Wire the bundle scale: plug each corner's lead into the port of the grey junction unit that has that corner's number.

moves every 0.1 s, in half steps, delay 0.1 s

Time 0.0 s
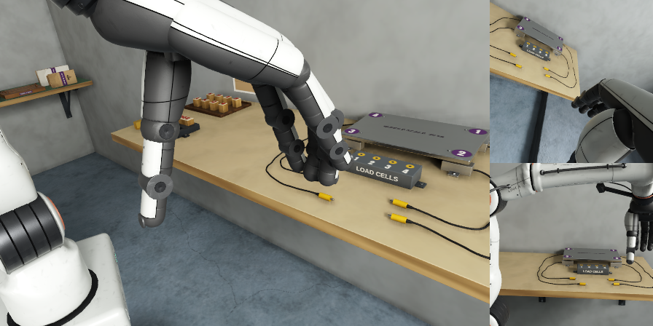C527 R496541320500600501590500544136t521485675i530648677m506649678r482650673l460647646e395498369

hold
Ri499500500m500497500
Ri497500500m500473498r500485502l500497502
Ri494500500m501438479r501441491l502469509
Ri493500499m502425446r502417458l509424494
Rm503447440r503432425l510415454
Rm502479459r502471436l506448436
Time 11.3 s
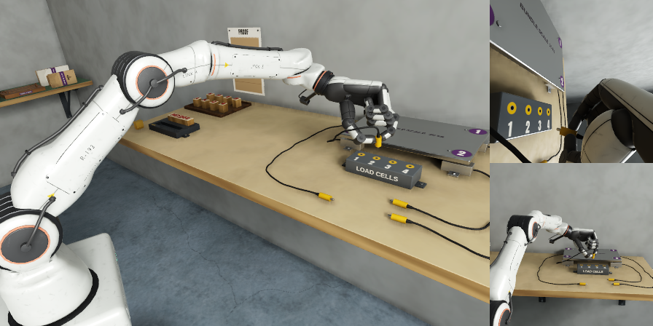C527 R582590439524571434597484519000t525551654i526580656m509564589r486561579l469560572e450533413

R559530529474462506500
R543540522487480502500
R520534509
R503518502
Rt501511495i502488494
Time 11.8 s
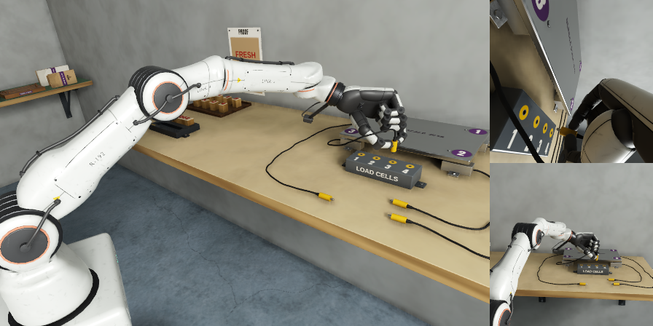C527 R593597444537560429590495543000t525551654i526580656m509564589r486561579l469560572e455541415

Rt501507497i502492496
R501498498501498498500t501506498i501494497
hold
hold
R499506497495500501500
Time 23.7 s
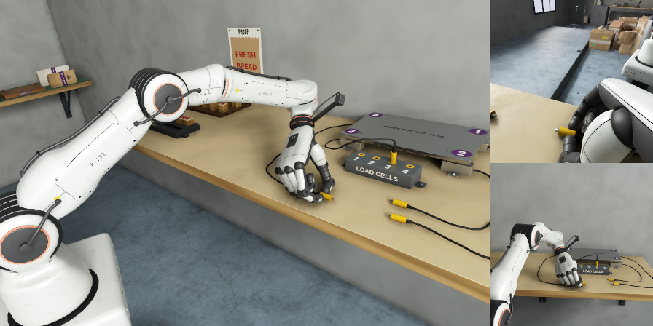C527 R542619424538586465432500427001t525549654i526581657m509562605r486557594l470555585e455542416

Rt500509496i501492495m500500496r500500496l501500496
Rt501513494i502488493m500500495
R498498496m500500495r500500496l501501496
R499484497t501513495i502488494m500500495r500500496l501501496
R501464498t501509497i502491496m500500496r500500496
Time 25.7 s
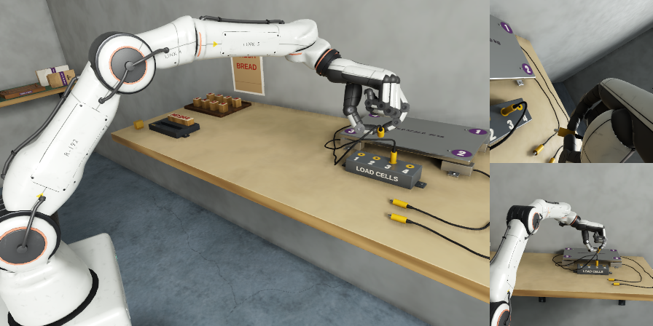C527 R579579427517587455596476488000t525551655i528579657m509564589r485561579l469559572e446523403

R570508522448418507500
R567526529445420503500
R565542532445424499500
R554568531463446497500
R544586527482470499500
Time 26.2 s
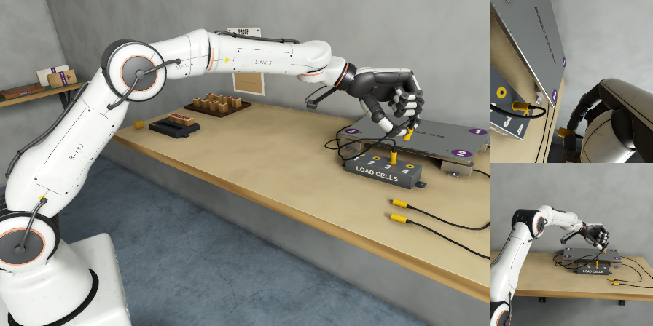C527 R598586433549562438581493558000t525551655i528579657m509564589r485561579l469559572e451528403

R527578518
R509554508501496498500
R499524502
Rt502513494i500489494
R500500500t502509496i499492496r500501499
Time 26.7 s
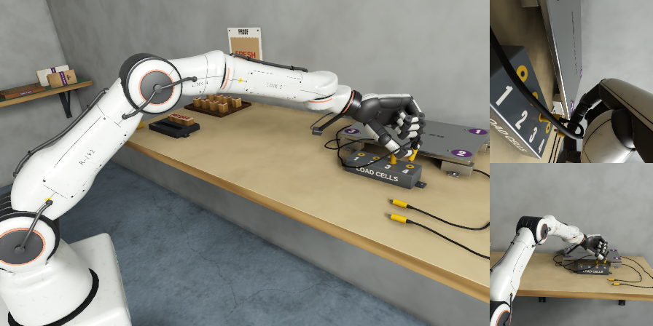C527 R602598436552560439578495562000t525551655i528579657m509564589r485561579l469559572e455533405

Rt502506497i500495497
hold
Rt501507497
hold
R497502498498500496500
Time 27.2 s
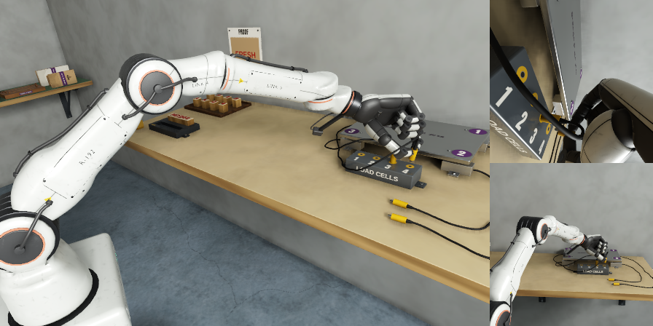C527 R602599436552561440578494562000t526551654i526580657m509564589r486561579l469559572e455533405

R496506500492500491500
R496510502490500490500t499507497i501492496
R495510504492500491500t499509496i501491495
R497508501t500510496i502490495
R498510499t501509497i502491496
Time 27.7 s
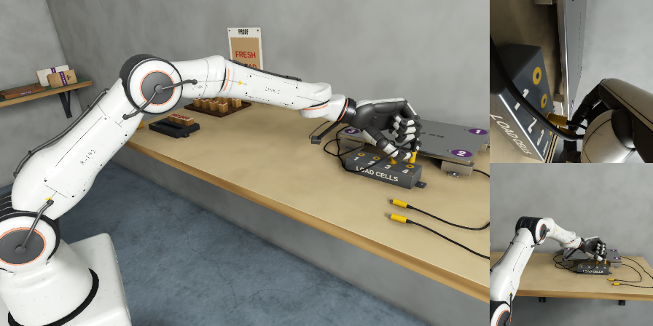C527 R602600436556553436578493562000t524551654i526579657m509564589r486561579l469559572e455534406

R499510497t500506498i501493497
R499510497t501507497
Rt501507497
R499506497t502508496i502491496
Rt502510496i502490495
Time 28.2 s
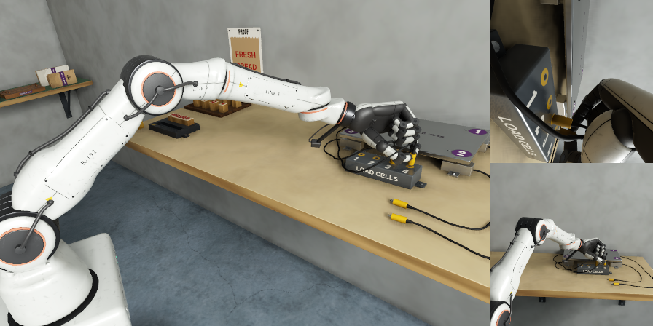C527 R602602436556553436578493562000t524551655i526579657m509564589r486561579l469559572e455535407

Rt502511495i502489494
Rt502513494i502487493
R497506498t503521489i504480488m500499502r500499501l501500501
R497508498t505530483i506472481
R498510496m500500501
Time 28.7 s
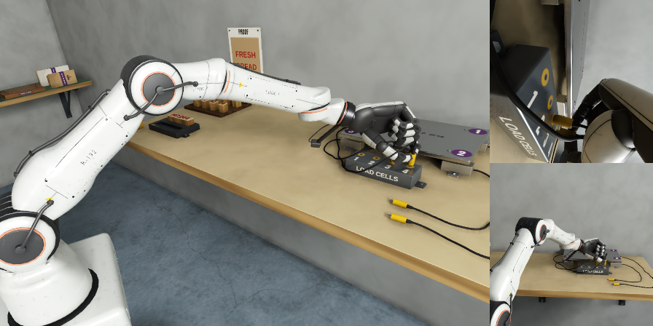C527 R602602436556553436578492562000t523551655i526579657m509563590r486560580l469559573e455535407

R498512496t505530482i506471480m500501499r500501499
R497514498l500500499
R497516498
R498518496
R498520496
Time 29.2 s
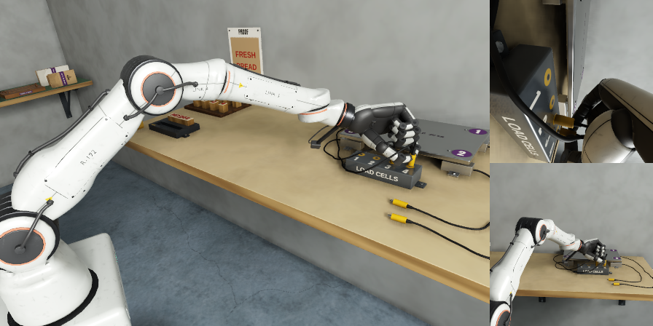C527 R602603436556553436578492562000t523552655i526579657m509564589r486561579l468559572e455535407

R498524496
R497526498497500501500
R495528497
R496532495
R496532495
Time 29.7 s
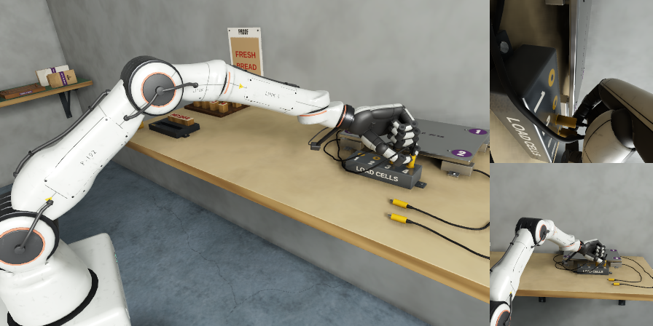C527 R602604436557552436577492563000t521552654i526580657m509564588r486561579l468559572e456535407

R496530495
R496534495
R497536494
R497540494
R501500498499500502500
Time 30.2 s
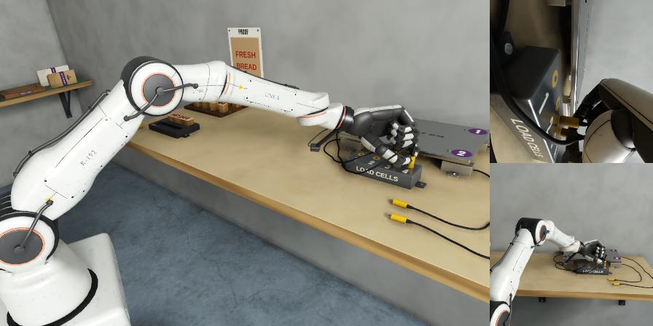C527 R602605436557552437577491563000t521553654i526580657m509564588r486561579l468559572e456535407

hold
R499500497
hold
hold
hold
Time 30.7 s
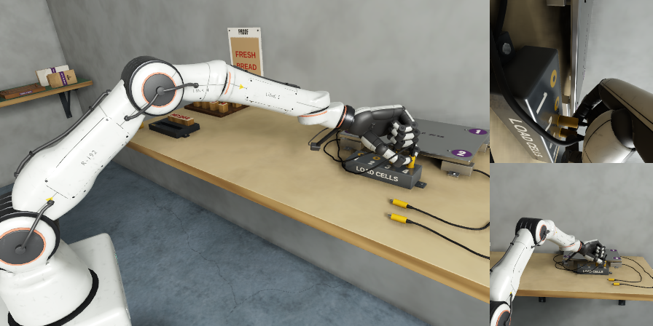C527 R602604436557553437577492563000t521552654i526579658m509564588r486561579l468559572e456535407

R499498497497502501500
R499496497
R499494497500500500500t507529483i506472480
R499492497t506526486i505474483
Rt505522488i504477486m500501498r499501498l500501498
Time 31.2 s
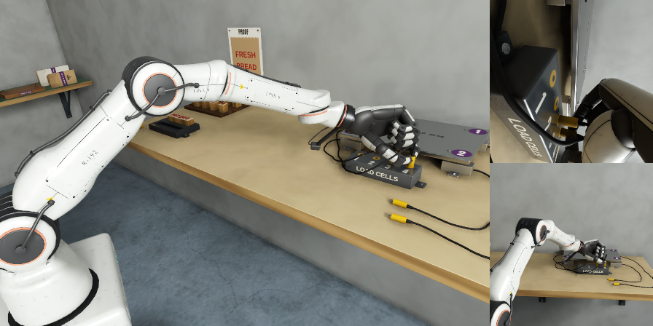C527 R602604436556553436578493563000t522552655i526579658m509564589r486561579l468559572e456535407

Rt504518491i503481489
Rt504521489i503479487m500500499l501500500
Rt504524487i503476485m500499501r500500501
Rt504525486i502475483l501499501
R499496497t504517490i502483488m500498505r500498503l501498503
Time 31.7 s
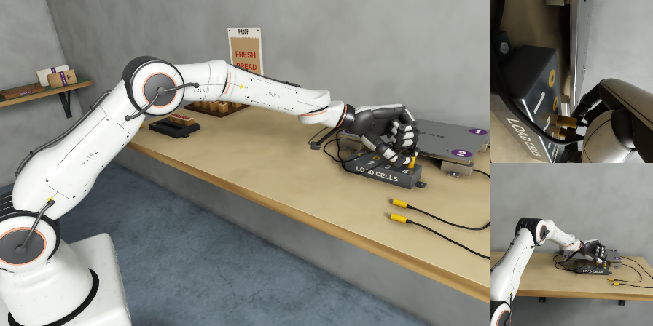C527 R602604436556552436578493563000t523552655i527579658m509565587r485562579l468560571e456535407

R499498497t502500498i500501495m500499508r500498504l501498505
Rt501489500i497513499m500497512r501495510l501497508
Rt500487501i495515500m500500510r500497511
Rt500488501i497513502m500501512
Rt500496500i499504500m500500509r500501505l501500502
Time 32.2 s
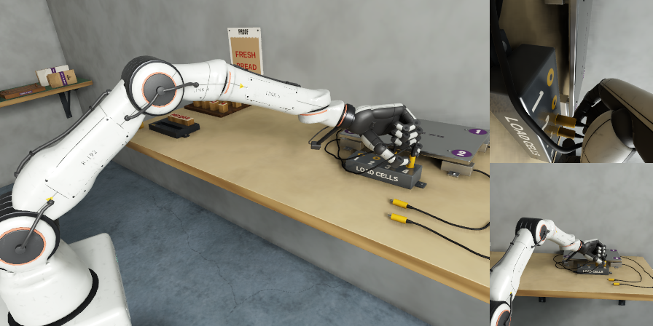C527 R602603436556553436578493563017t524540655i524594657m509562602r486557591l469556580e456535407

Rm500501508l501500502
R497502501t500501500i500498500m500501506l501500502
R491494508t500501500m500501504l500500503
R481482521
R464462544m500500501
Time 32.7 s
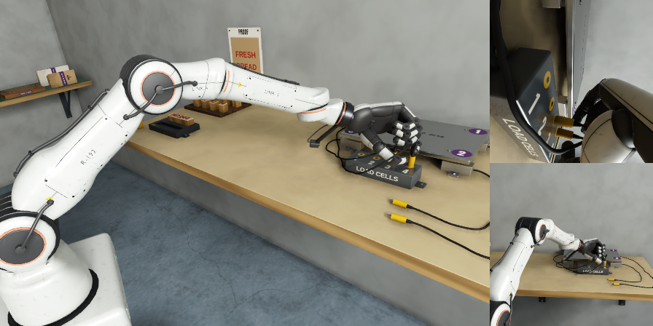C527 R601602437556553436578493563017t524539655i524594657m509562610r486557594l469556583e455534407

R453440563500502500500l501500501
R450414571504504505500m500499497
R459406560510508510500
R472404521521514519500m500500497
R484418479532518529500m500500498
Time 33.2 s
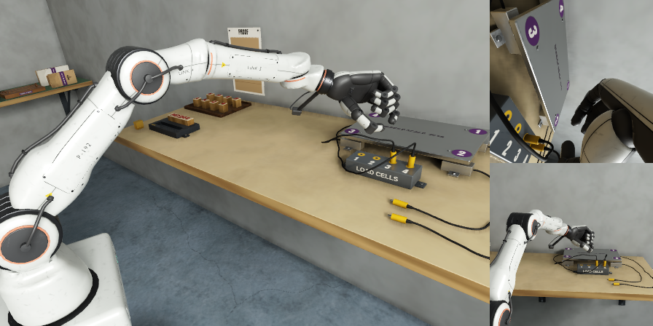C527 R589582453549561438582494558016t524540655i524593657m509561607r486557594l470556585e448530411

R495436435543518538500
R498456402550518542500m500500499
R502480379554516542500
R503500373560512541500
R502520375562510540500
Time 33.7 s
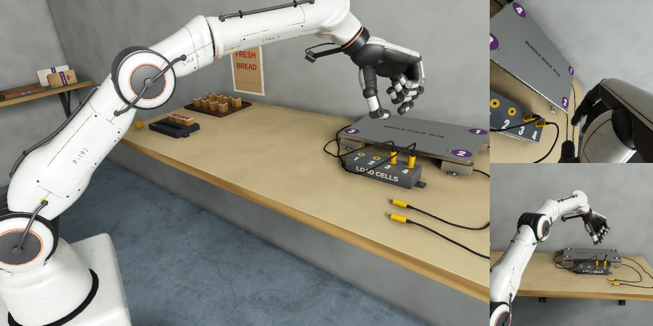C527 R587575431512594469589503545016t524540655i524593657m509562606r486557594l470556585e456529396

R503544382566510538500
R501568397565508535500
R499592417567504531500
R496606438569502528500
R494616458559502522500
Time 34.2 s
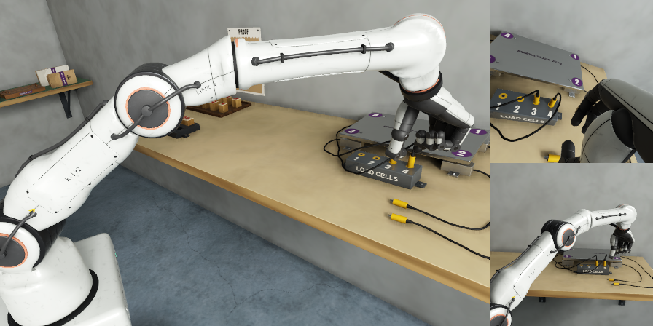C527 R585590412484596522590505544016t524540655i524593657m509562606r486557594l470556585e463534377

R495614476541504512500
R494590494523504504500
R495562497
R496530500
hold
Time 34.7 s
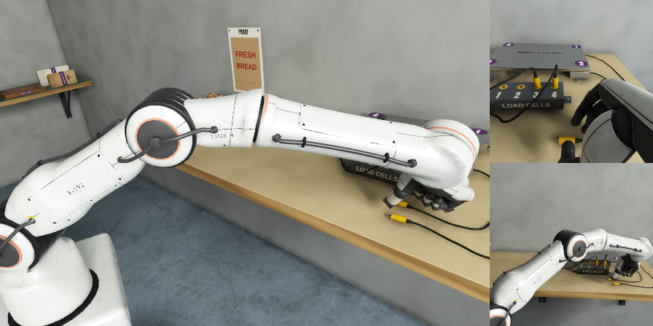C527 R584613409478586547590500543016t524540655i524593657m509562606r486557594l470556585e469542367

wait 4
R497498501
hold
hold
R497498501t500501500i500499500
R496500502
R494504506
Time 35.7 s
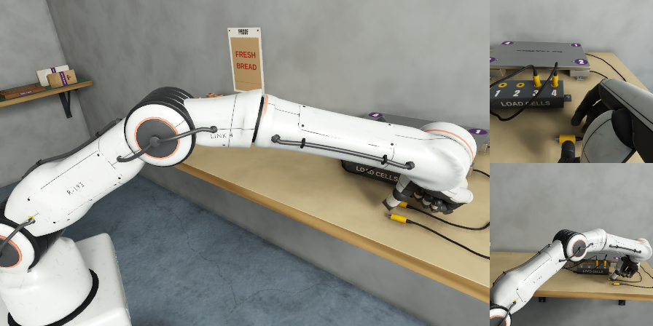C527 R584614409478586546590500543016t524540655i524593657m509562606r486557594l470556585e469542367

R494506506
R494506506
R494506503
R495506504
R496506502
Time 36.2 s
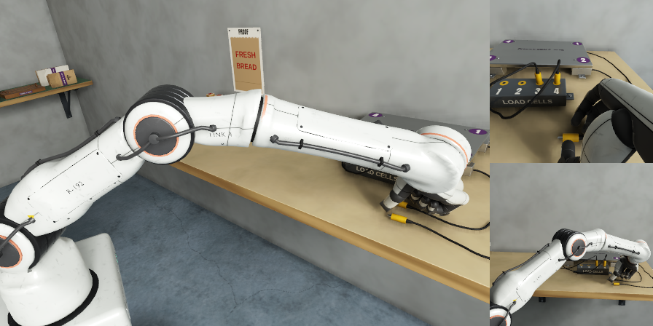C527 R583616410478586546590500543015t524541655i524593657m509561606r486557594l470556585e468541368

R497508501
R497508501
R497508501
R497508501
R498506499
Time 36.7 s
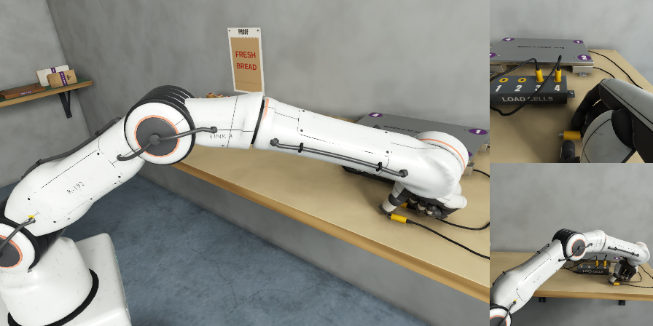C527 R583618411478586546590500543015t524541655i524593657m509561606r486557594l470556585e469542368

R498506499
R497498501
hold
hold
R498498499
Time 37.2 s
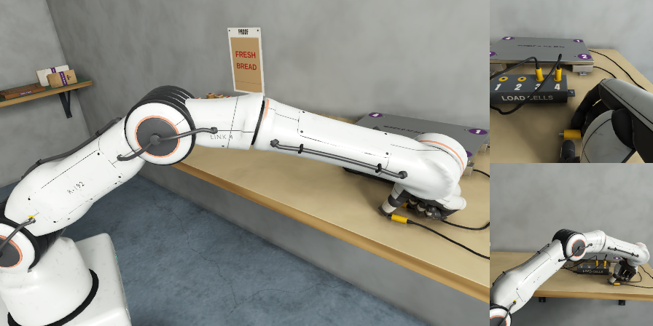C527 R583619411478586546590500543015t524541655i524593657m509561606r486557594l470556585e469542368

hold
hold
hold
hold
R502500497t500503500i501496500
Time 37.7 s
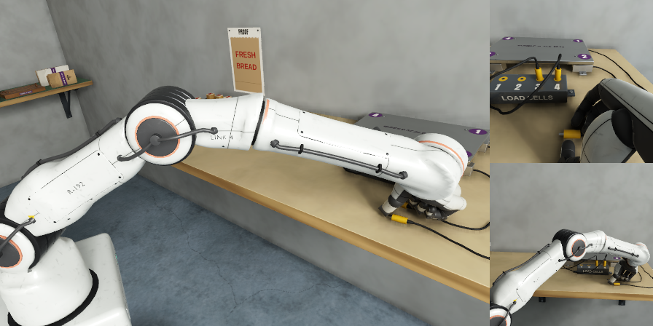C527 R583619411478586546590500543015t524541655i524593657m509561606r486557594l470556585e469542368

R504500493t500504500i501495500
R503500495t500504500i501495500
Ri500495500
R498500499t499502500i500495500
Rt499503500i500495500
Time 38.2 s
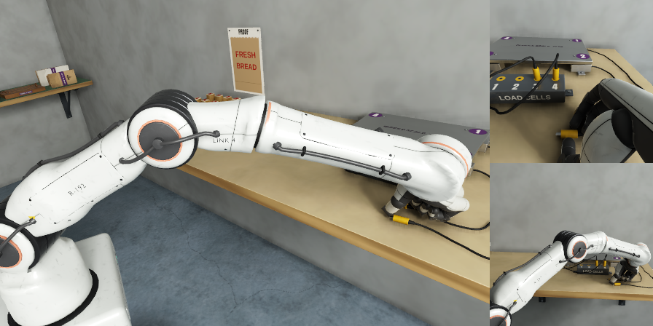C527 R584619410478586546590500543007t525545655i525585657m509561606r486557594l470556585e469543367

Rt499503500i500495500
Rt499504500i500495500
Rt499504500i500495500
Rt500502499i501498499m500501499r500500499l500500499
Rt500507496i501493495m500500496r500500496l500500497
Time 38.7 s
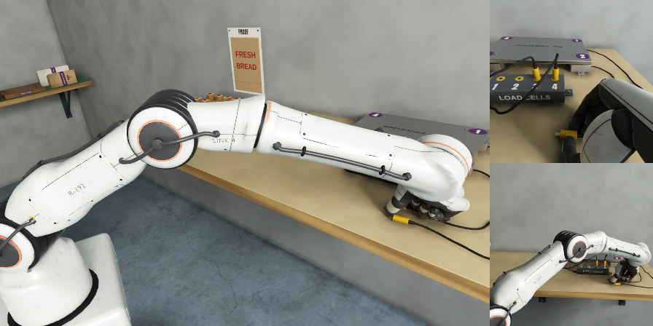C527 R584619410478586546590500543002t525548655i526581657m509562605r486557594l470556585e469543367

R497498501t501512494i502489493m500499495l501500496
R497482501i502489494m500500495r500500496l501501496
R498460503i502490496m500500495r500500496l501501496
R496426507489498496500t500510496i501492497m500500496r500500496
R494400515473496491500t500508497i501493498m500500496r499501496l500501497
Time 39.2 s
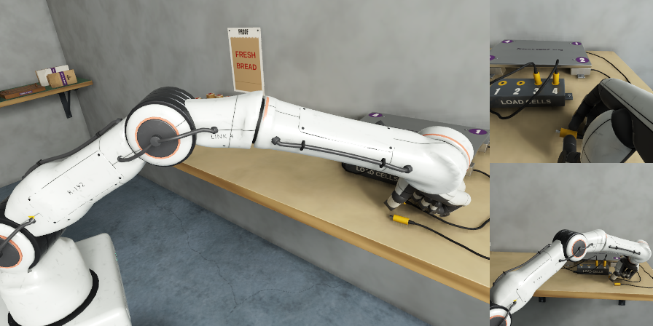C527 R584614410478586546590500543000t525549654i526579656m509562598r486557588l470557579e469542367

R491384532449492480500t500510496i501492496m500500496r499501496l500501497
R488386546430488469500t501512495i502490495m500500496r500501496l500501497
R482394568425484457500t501513494i502488493m500500496r500501496l500501497
R479406580428480449500m500501497l500501497
R479432589436478447500t501514494i502487494m500501497r499502498l500501498
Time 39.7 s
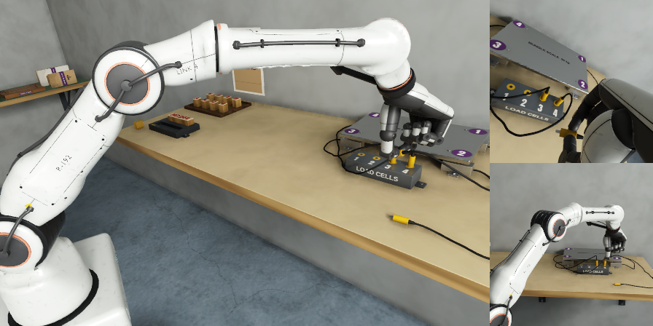C527 R582588419501600495586502550000t525550654i526579656m509562592r486559582l469559574e456525381

R481456595445476448500m500502498r499502498
R485480591453474453500
R494498584461474459500
R499512575466474462500
R505526560472474468500
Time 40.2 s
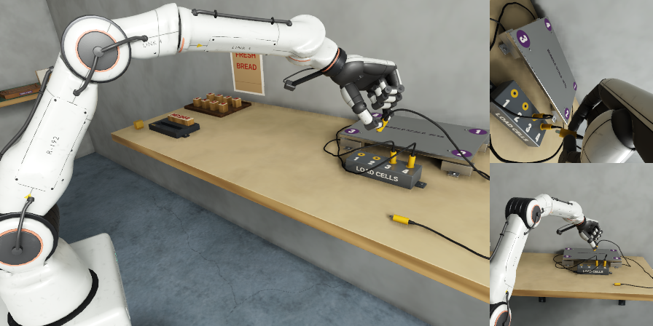C527 R582579439546579458572494569000t525550655i526578657m509564589r485560580l469559572e439515394

R507534548478476474500
R511550541483480481500
R512570535489486487500
R514574524495492493500
R507562511
